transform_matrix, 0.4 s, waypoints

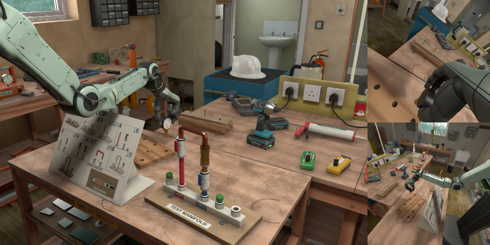R 764 -132 1006, -9 2 -100, 93 -35 -9, 49, tips 19 22 149, 31 90 150, 8 90 150, -14 51 67. Base. Camera -436 -675 1516, 87 33 -37, 35 -94 -2
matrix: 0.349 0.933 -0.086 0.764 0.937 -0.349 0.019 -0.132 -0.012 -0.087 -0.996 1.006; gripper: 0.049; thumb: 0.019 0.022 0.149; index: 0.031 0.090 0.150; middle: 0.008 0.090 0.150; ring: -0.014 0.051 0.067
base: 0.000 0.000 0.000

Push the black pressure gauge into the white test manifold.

matrix: 0.682 0.731 -0.020 0.701 0.732 -0.682 0.010 -0.261 -0.006 -0.021 -1.000 1.019; gripper: 0.035; thumb: 0.022 0.052 0.141; index: 0.029 0.073 0.147; middle: 0.007 0.075 0.146
